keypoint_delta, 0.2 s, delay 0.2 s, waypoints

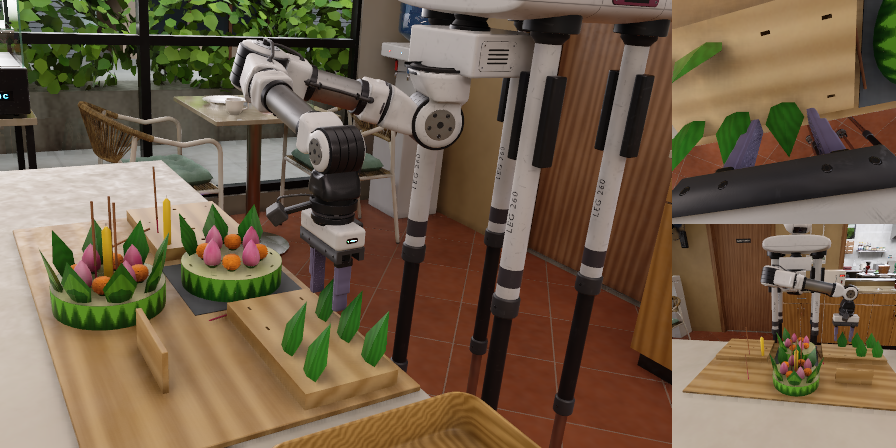R 17 444 921, 1 100 1, -50 -1 86, 58. Base. Camera 517, 2 34 94, 100 -6 0

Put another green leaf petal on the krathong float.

R500508500480500535520500465 B500500500
